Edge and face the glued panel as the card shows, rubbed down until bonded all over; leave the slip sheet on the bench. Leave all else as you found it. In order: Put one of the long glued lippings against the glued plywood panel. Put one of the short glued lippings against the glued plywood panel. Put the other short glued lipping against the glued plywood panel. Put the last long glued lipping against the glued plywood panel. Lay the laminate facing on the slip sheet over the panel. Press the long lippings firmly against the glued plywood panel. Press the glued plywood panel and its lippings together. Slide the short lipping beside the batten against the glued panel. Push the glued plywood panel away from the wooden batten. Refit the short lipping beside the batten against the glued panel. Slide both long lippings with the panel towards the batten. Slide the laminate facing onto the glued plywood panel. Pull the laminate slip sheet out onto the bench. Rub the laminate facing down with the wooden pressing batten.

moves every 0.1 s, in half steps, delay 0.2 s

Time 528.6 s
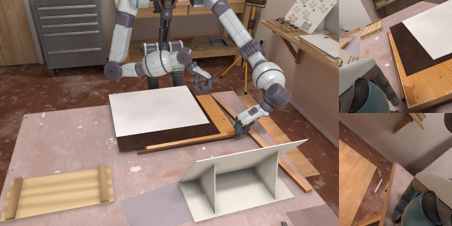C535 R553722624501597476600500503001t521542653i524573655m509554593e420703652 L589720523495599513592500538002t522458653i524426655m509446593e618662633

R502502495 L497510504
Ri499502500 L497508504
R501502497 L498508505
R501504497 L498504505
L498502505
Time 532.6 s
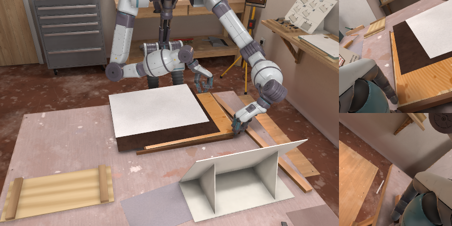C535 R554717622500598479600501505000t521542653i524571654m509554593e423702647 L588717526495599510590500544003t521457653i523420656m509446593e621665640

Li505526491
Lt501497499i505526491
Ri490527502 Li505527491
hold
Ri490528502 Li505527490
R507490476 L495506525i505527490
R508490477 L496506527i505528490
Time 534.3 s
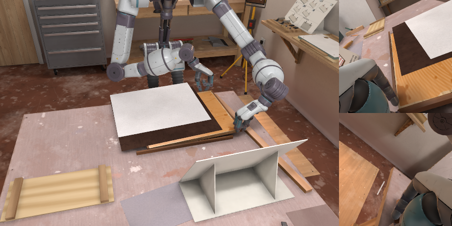C535 R555716626500598479600502506001t521542653i524573654m509554593e425703648 L591716528495599510590500544005t522461654i528426655m509446593e623665642

L492504532t502489498
Ri488527502 Lt500501501i496511494
R504496457i488527502 Lt502501501i496500500
Lt503501500i496493503
Ri487525501 Li496491504
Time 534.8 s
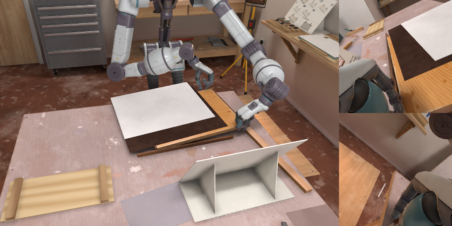C535 R555716627500598479600501508002t521542653i525575656m509554593e425703648 L591716529495599510591500542000t518459653i529447647m509446593e624665642

Ri487524500 Li495493502
Lt504502501i495493502
Lt505503501i495496501
Lt506503502i495497501
Lt507505502i495497501
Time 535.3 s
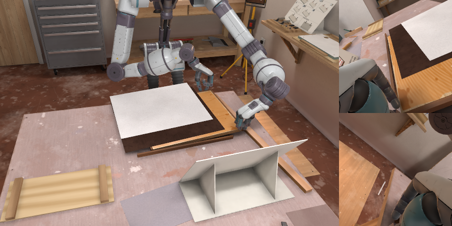C535 R555717626499598479600502506001t521542653i524574655m509554593e425703648 L592716529496599509591500542000t518455652i525431653m509446593e624665643

Li494497500
R507486476 L484510520t509507502i494496500
R507486483 L485510515
R503488489i488523500 L491512509t498500500
R502492495 L495512503t496498499i496507498
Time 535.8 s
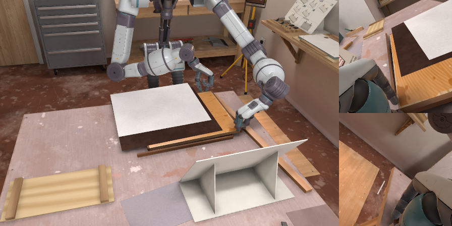C535 R555717626499598479600502505003t521542653i523577656m509554593e425703648 L591716529495599509590500543006t526460654i523421656m509446593e624665643

R503496501i489519500 L497512499i496507498
R502500504i489515500 L500510496i496507498
R501502506i491509499 L504510491i496506498
R500502509i492502499 L505510488i496505498
R498502510i493496498 L504508486t499499500
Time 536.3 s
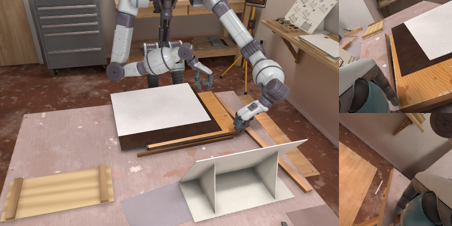C535 R554716627501597476600500504011t521542653i521592657m509554593e424703651 L591717528494599512591500542002t522458653i524427655m509446593e622665640

R498502508i499487498 Li496501499
Ri502483498 Li499498500
R499500503i502485498 L500498500i499497501
Li500498501
hold
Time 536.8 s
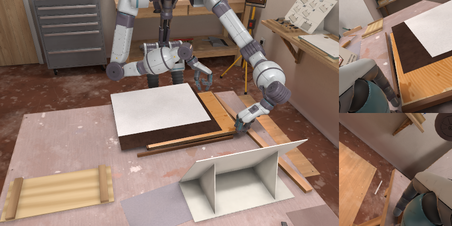C535 R554717629501597476600500503003t521542653i524576655m509554593e423703653 L591718526494599512591500541001t521458653i524426655m509446593e621664638

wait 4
L502498499
hold
hold
hold
R500494500 L500496500
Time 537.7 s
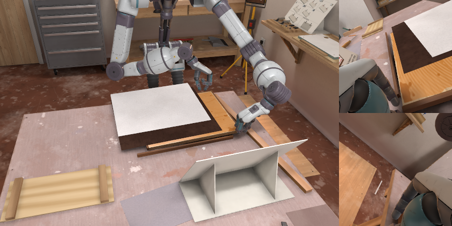C535 R554717629501597476600500503002t521542653i524574655m509554593e423703653 L591718526494599512591500541001t521458653i524426655m509446593e621664637

R500490500 L499490498
R498482501 L500480496
R499476503 L502474495
R499470503 L503470496
R498468501 L502472499
R494468494505498497500 L502474512e520492512
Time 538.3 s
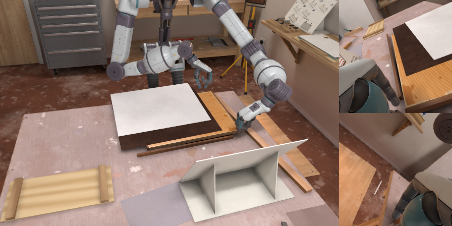C535 R554711629501597476600500503002t521542653i524574655m509554593e425704651 L592712525494599512591500541001t521458653i524426655m509446593e622662636

R489468483511496492500 L502476533498502501500
R478468467518494486500 L504484563498504501500
R469470455524494481500 L504492588496506502500
R466470450527492479500 L504494602496506502500
R466472448527492479500 L503494607496508502500
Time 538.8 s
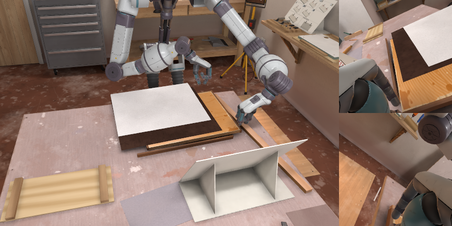C535 R550703625509599486599492507002t521542653i524574655m509554593e418701645 L592707535495599511592500539001t521458653i524426655m509446593e630664649

R468474449526492477500 L503496607498508501500
R472476452524492478500 L506498608498506501500
R478482462519494485500 L505498606499506503500
R485490476511498492500 L504498605499508503500
R494496489504500495500 L501500595499506503500
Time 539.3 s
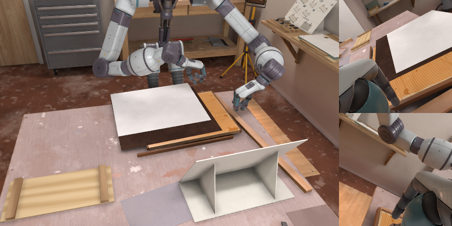C535 R542695612529595512595470510002t521542653i524574655m509554593e405693638 L593706566496600506594502533001t521458653i524426655m509446593e642665676

L499502582499504503500
L494508569
L491512559
L490512553
L489512551
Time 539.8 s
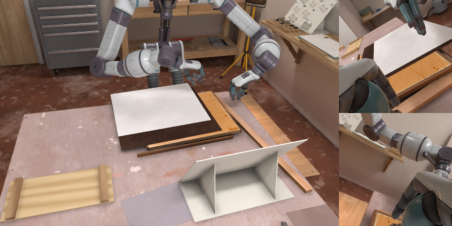C535 R542695611531594513594468510002t521542653i524574655m509554593e404693638 L593707586495600505595504530001t521458653i524426655m509446593e648662697

L489514551
L492512552
L492512552
L490512553
L490512549
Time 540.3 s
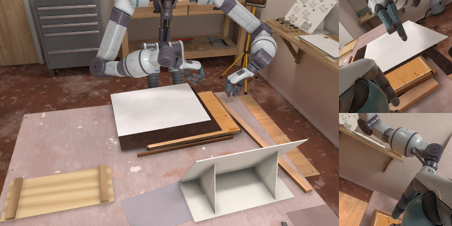C535 R542695611531594513594468509002t521542653i524574655m509554593e404693638 L590710600495600505595504530001t521458653i524426655m509446593e651657710

L492510545
L494508535
L496506522
hold
L498500501
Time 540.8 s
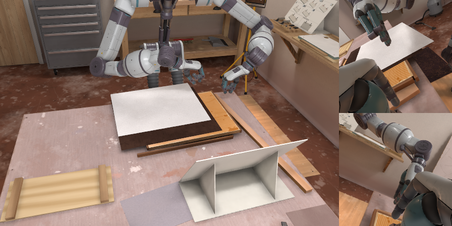C535 R542695611531594513594468509002t521542653i524574655m509554593e404693638 L588713612495600505595504530001t521458653i524426655m509446593e653653719

hold
hold
L496502509
L489504517
L482504526
